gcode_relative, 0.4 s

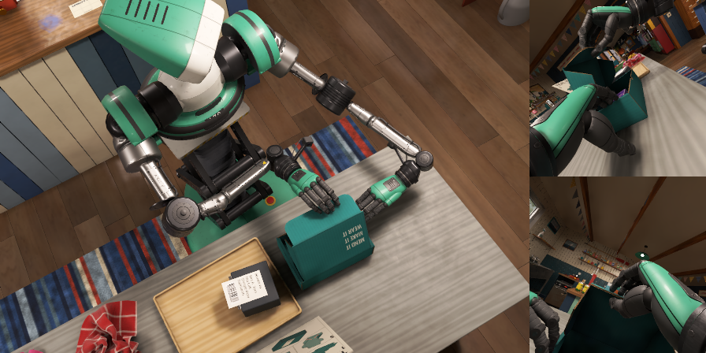R 515 100 1071, 90 12 -41, 42 -8 90, 9, tips 15 36 124, 25 58 125, 3 62 126, -12 62 122, -26 58 109. L 539 212 918, -3 -56 -83, 5 83 -56, 89, tips 15 5 124, 22 -99 125, 4 -99 125, -12 -99 122, -27 -97 106. Base. Camera 926 -293 2395, -40 20 -89, 60 79 -9

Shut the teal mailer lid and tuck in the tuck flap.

T1 G91 G1 X-4.8 Y6.9 Z44.7 A-1.5 B19.7 C-2.2 S60.8
T1 M100 (thumb) 0.1 -22.0 0.7
T1 M100 (index) -3.5 23.2 0.9
T1 M100 (middle) 0.7 20.4 0.1
T1 M100 (ring) 0.5 18.6 -0.7
T1 M100 (little) -1.4 26.5 0.8
T2 G91 G1 X0.0 Y0.0 Z0.0 A0.0 B0.0 C0.0 S74.0
T2 M100 (index) -1.0 0.5 0.0
